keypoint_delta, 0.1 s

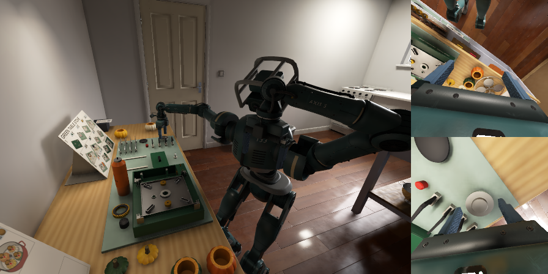R -300 558 1240, 0 100 0, 18 0 98, 82. L 182 291 498, 0 100 0, 67 0 -74, 110. Base. Camera 618, 1 42 91, 100 -2 0

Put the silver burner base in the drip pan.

R501506500
